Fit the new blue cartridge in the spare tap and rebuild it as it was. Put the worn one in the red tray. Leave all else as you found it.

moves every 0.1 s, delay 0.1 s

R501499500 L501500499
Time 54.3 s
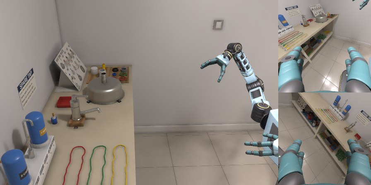C530 R608668612430553452429458556112t519434631i519566631m481566631r481434631e688702627 L621679462444543571581512557112t519566631i519434631m481434631r481566631e668721388

R501498500 L501498499
R501494499e500495500 L501494499e500495500
R501488499e501489500 L501489500e500489500
R502481499e501482500 L501482500e501482500
R502475500e501476500 L502476500e501476500
R502469500e500470500 L502469499e500470500
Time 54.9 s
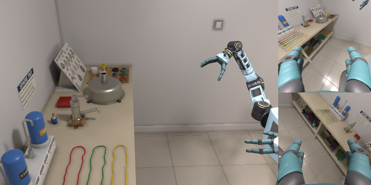C530 R608664612430553452429458556112t519434631i519566631m481566631r481434631e687699627 L621675462444543571581512557112t519566631i519434631m481434631r481566631e668718388

R501464500e498466500 L502464499e498465500
R501463499e497466500 L501464499e497465500
R501467499e497470500 L501468500e498469500
R501470499e498473500 L501470500e499471500
R501473499e500474500 L501472500e500473500
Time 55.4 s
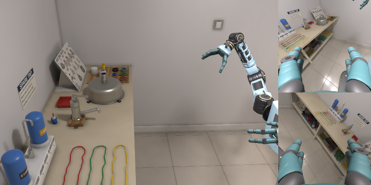C530 R608651612431553452429458556112t519434631i519566631m481566631r481434631e687687627 L621662462444543571581512557112t519566631i519434631m481434631r481566631e667706388

R502472499e500473500 L501471499e500473500
R502471499e500472500 L501471499e500472500
R502471499e500472500 L502471499e500472500
R501472500e501472500 L502473499e501473500
R501470500e500471500 L502471500e500471500
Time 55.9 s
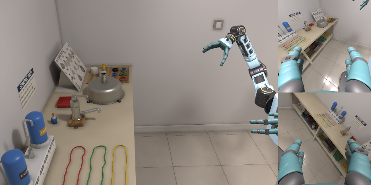C530 R608640612431553452429458556112t519434631i519566631m481566631r481434631e686676627 L621651462444543571581512557112t519566631i519434631m481434631r481566631e667695388

R501471500e500471500 L501472500e500472500
R501472499e501473500 L501472500e500473500
R501471499e501472500 L501472499e500472500
R502471499e500472500 L501472499e500472500
R502472499e500473500 L502472499e500473500
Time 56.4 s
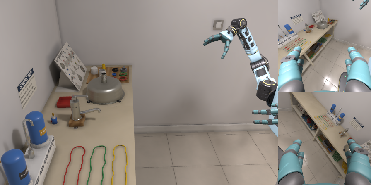C530 R608629612430553452429458556112t519434631i519566631m481566631r481434631e687665627 L621640462444543571581512557112t519566631i519434631m481434631r481566631e667684388

R502472499e500473500 L502472499e500472500
R501473499e500474500 L502473499e500473500
R501475500e501475500 L501475500e501475500
R501475500e502475500 L501476499e502476500
R502477500e504476499 L501478499e504477500
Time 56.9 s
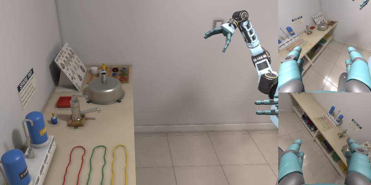C530 R608619612431553452429458556112t519434631i519566631m481566631r481434631e687654627 L621630462444543571581512557112t519566631i519434631m481434631r481566631e667673388

R502481499e504480499 L502482499e504481499
R502488499e504486499 L502488500
Re500493500
hold
hold
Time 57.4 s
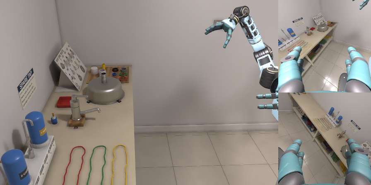C530 R608614612431553452429458556112t519434631i519566631m481566631r481434631e688647627 L621624462444543571581512557112t519566631i519434631m481434631r481566631e668666388

L501499499
hold
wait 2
B502501496
B506502491
B510504484
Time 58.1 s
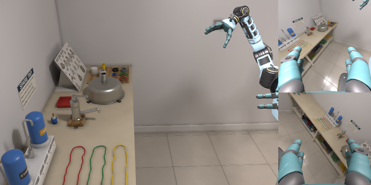C530 R608614613430553452429458557112t519434631i519566631m481566631r481434631e688647627 L621624462444543571581512557112t519566631i519434631m481434631r481566631e667666387

B514505478
B519506471
B523507465
B526508459
B530510453
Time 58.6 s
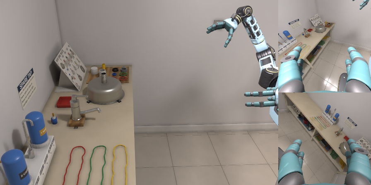C530 R610613615427553457433458562112t519434631i519566631m481566631r481434631e691647623 L612624464450543575585512551112t519566631i519434631m481434631r481566631e650666387

B533511448
B537511443
B540512438
B543513433
B545513429
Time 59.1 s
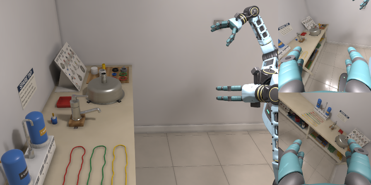C530 R617613623420553473448458574112t519434631i519566631m481566631r481434631e697647615 L587624474466543584594512532112t519566631i519434631m481434631r481566631e611666390

B548513426
B550514422
B552515419
B554515416
B556516415
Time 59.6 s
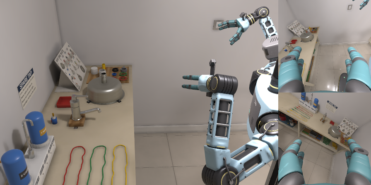C530 R628613630415553496470458586112t519434631i519566631m481566631r481434631e703647600 L559624495490543590599512505112t519566631i519434631m481434631r481566631e559666408

B557516413
B557516412
B557515411
B557515411
B557516411
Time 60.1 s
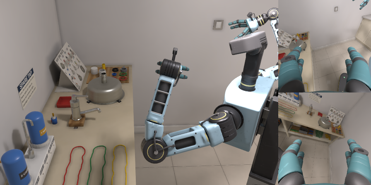C530 R642613634419553523498458591112t519434631i519566631m481566631r481434631e704647583 L534624528519543588596512474112t519566631i519434631m481434631r481566631e508666445

B557516412
B556516414
B555515416
B553515417
B552514420
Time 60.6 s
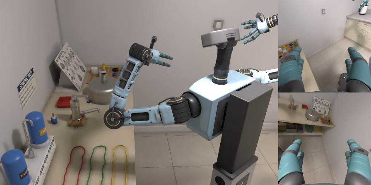C530 R657613634430553547526458587112t519434631i519566631m481566631r481434631e700647565 L521624567546543578583512445112t519566631i519434631m481434631r481566631e470666496

B549514423
B547514427
B544513431
B542512435
B539512440
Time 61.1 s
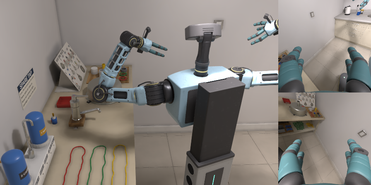C530 R670613630445553564549458576112t519434631i519566631m481566631r481434631e692647552 L521624602565543563565512425112t519566631i519434631m481434631r481566631e452666548

B536511445
B532510450
B528509455
B524508461
B520507468
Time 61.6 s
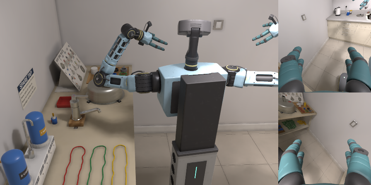C530 R677614626458553573562458566112t519434631i519566631m481566631r481434631e685647544 L526624625575543550550512414112t519566631i519434631m481434631r481566631e448666587

B517505474
B513504480
B509503486
hold
hold
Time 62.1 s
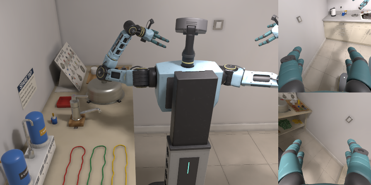C530 R681614623466553577569458559112t519434631i519566631m481566631r481434631e681647541 L531624638580543542541512409112t519566631i519434631m481434631r481566631e449666605

hold
hold
hold
hold
hold
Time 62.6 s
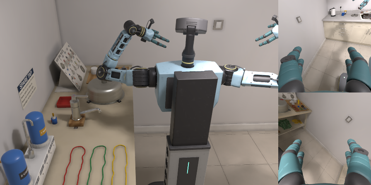C530 R681614622466553577569458559112t519434631i519566631m481566631r481434631e681647541 L531624638580543542541512409112t519566631i519434631m481434631r481566631e449666605

hold
hold
hold
L500499499500500499500
L502497501500500497500
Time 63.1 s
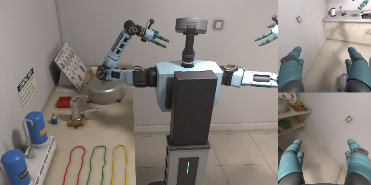C530 R681614622466553577569458559112t519434631i519566631m481566631r481434631e681647541 L531624638580543542541512409112t519566631i519434631m481434631r481566631e449666606

L505495503500500495500
L508491505499501492500e503503503
L511488507499501488500e504504503
L514484510498502485500e505506504
L517481512498502481500e507508505
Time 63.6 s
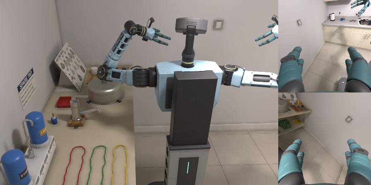C530 R681614622466553577569458559112t519434631i519566631m481566631r481434631e681647541 L534621640584536541541507409112t519566631i519434631m481434631r481566631e450667606

L518477515497502478500e508509506
L519474518497501474500e511512507
L519471520497501471500e512513507
L518469523496502468500e513515507
L516466525496502465500e515516508
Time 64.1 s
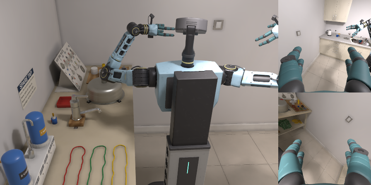C530 R681614622466553577569458559112t519434631i519566631m481566631r481434631e681647541 L542611647592510537538490408112t519566631i519434631m481434631r481566631e454670609

L513465527495502463500e517517508
L509465529495502460500e519519508
L504466530495502458500e520520507
L499469531495502456500e523522507
L493473531495502454500e524522506
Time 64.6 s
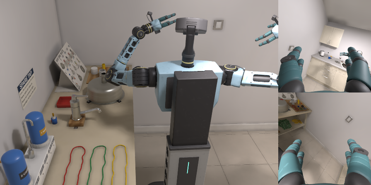C530 R681614622466553577569458559112t519434631i519566631m481566631r481434631e681647541 L547597658587466535524467409112t519566631i519434631m481434631r481566631e460676612

L488479530496501452500e526523505
L482486529497501451500e528524504
L478494525499502450500e530524504
L475501517502501450500e533523504
L478501502508499451500e536519506
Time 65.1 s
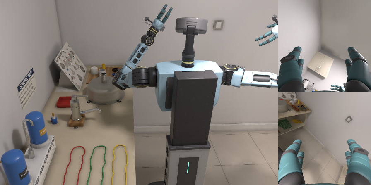C530 R681614622466553577569458559112t519434631i519566631m481566631r481434631e681647541 L541588670551422536495455411112t519566631i519434631m481434631r481566631e470684615

L487491473518493455500e540508512
L500474433531488458500e543490522
L510463404540495458500e547471530
L511466407541516462500e547464530
L508477434538538472500e543465524
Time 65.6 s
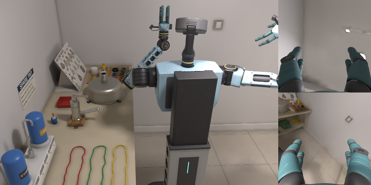C530 R681614622466553577569458559112t519434631i519566631m481566631r481434631e681647541 L537582657501401514485486402112t519566631i519434631m481434631r481566631e485685620

L504488465535552485500e536472517
L503494483534557495500e532478511
L504497490534558501500e530481508
L507499491535558507500e530482506
L511501489537558511500e529482505
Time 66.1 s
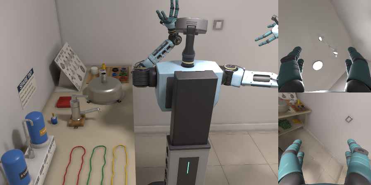C530 R681614623466553577569458559112t519434631i519566631m481566631r481434631e681647541 L539576639471407477434536435112t519566631i519434631m481434631r481566631e499674627

L514503488539557516500e529481504
L514504488540556519500e529482502
L508503488541555520500e529484500
L492501491540555517500e527486499
L466499497540556510500e523489498
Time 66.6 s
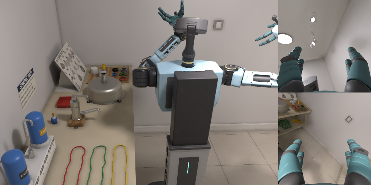C530 R681614622466553577569458559112t519434631i519566631m481566631r481434631e681647541 L544578635461420455409528529112t519566631i519434631m481434631r481566631e510668628

L434500506540557501500e520495497
L407507514542555492500e517500496
L391520520545551484500e516502496
L386534520551544479500e514502496
L384545512558534474500e512498497
